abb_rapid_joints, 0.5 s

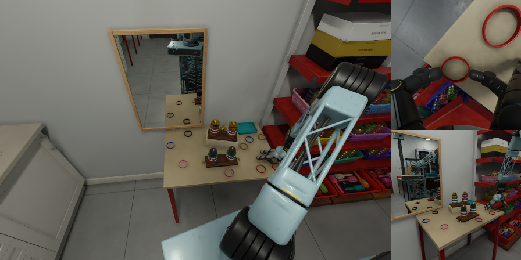R joints 62 54 6 105 -12 22 -75, 410 -529 11, 0 1 -100, 88 47 1, 49, tips 0 -37 159, 30 121 160, 0 35 162, -30 125 157. Torso joints 542. Base. Camera 16 175 955, 66 -24 -71, -34 -94 0
MoveAbsJ [61.8,54.1,6.4,104.7,-12.1,22.3,-74.7], vmax, fine, tool0;
g_MoveTo 48.9;
Set_thumb [0.0,-37.2,158.6];
Set_index [30.3,121.4,160.0];
Set_middle [0.0,35.1,161.6];
Set_ring [-30.3,124.9,156.8];
Set_torso [541.6];
Set_base [0.0,0.0,0.0];

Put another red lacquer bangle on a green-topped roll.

MoveAbsJ [61.9,53.8,6.6,104.9,-12.1,22.4,-74.8], vmax, fine, tool0;
g_MoveTo 33.2;
Set_thumb [0.0,-34.8,160.6];
Set_index [30.3,120.1,160.2];
Set_middle [0.0,30.8,160.4];
Set_ring [-30.3,120.5,161.2];
